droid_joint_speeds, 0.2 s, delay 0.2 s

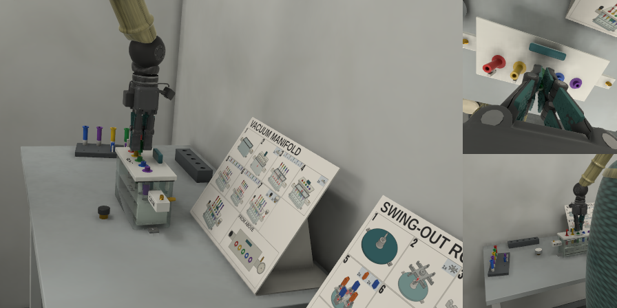R joints 147 15 7 118 -31 -34 33, 646 -248 186, -1 0 -100, -14 -99 0, 6. Torso joints 699. Camera 124 -1520 576, 51 82 -28, 86 -50 10

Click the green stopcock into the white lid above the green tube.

[-0.05, -0.02, -0.01, 0.00, -0.01, 0.05, 0.01, 1.00, 0.000]
